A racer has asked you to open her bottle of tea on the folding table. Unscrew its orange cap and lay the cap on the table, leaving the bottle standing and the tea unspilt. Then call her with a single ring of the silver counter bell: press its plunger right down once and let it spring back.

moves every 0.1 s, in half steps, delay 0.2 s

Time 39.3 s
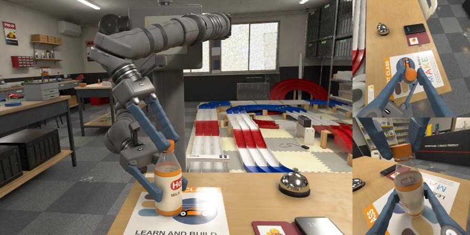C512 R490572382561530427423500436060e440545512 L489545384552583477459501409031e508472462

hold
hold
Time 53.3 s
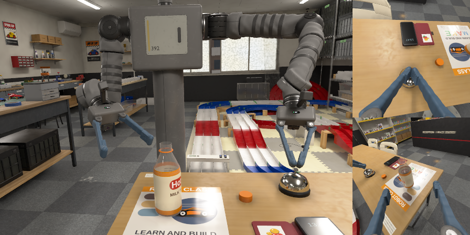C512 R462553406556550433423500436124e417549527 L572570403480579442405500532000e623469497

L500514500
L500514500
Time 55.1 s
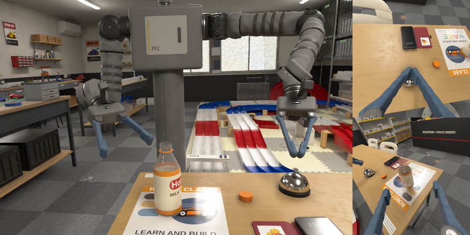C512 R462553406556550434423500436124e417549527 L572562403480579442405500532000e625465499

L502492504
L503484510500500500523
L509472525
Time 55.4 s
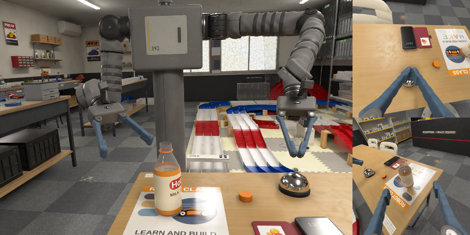C512 R462553406556550433423500436124e417549527 L572562403480579442405500532000e625465499

L514460540500500500540e525476543
L521450561500500500540e534472568
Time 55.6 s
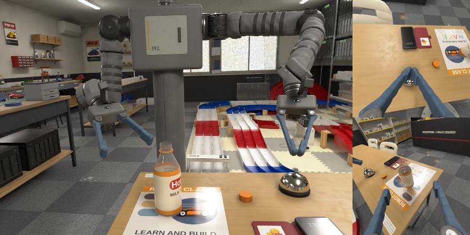C512 R462553406556550434423500436124e417549527 L573561404480579442405500532000e625465500

L528444578500500500540e541478591
L531444592500500500540
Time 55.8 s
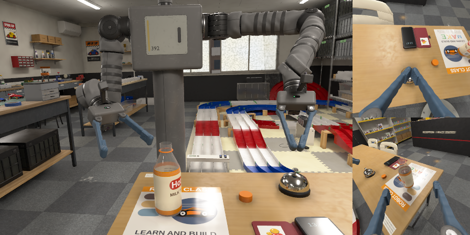C512 R462553406556550434423500436124e417549527 L574557407480579442405500532008e627464502

L533448598500502500540
L530456591500502500540
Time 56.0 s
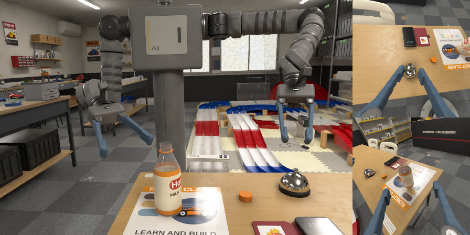C512 R461553406556550434423500436124e417549527 L576553413481579442405500532045e630461509

L526466579500500500540
L518476560500500500528
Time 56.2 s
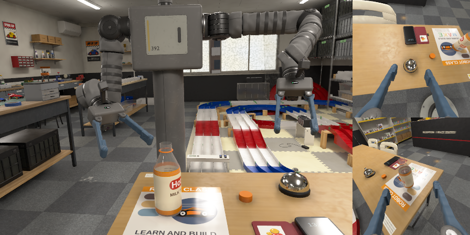C512 R462553406556550434423500436124e417549527 L579549421481579442405500532086e633461518

L513484543
hold
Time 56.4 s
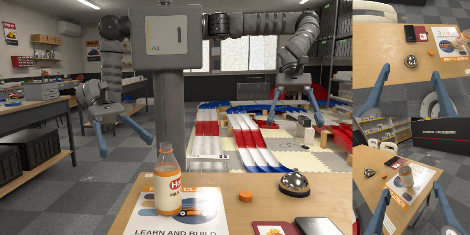C512 R462553406556550434423500436124e417549527 L581546427481579441405500532124e635461527

L504496512
hold
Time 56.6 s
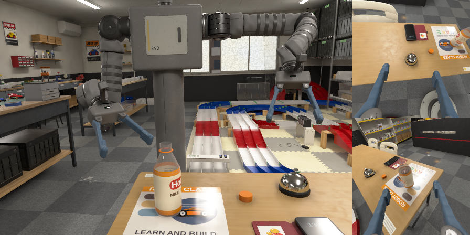C512 R461553406556550434423500436124e417549527 L582545430481579441405500532124e636461532

hold
hold
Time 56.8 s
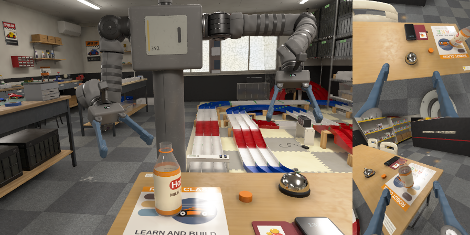C512 R461553406556550434423500436124e417549527 L582545431481579441405500532124e636461534

hold
hold
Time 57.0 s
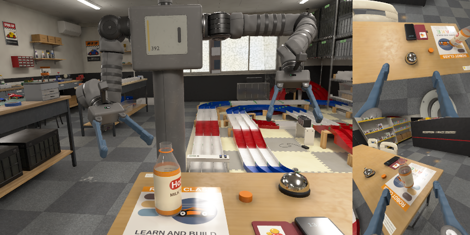C512 R462553406556550434423500436124e417549527 L582545431481579442405500532124e636461534

hold
hold
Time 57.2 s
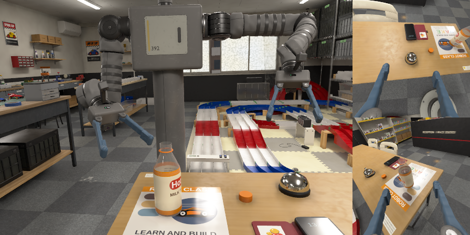C512 R462553406556550434423500436124e417549527 L582545431481579442405500532124e636461534

hold
hold
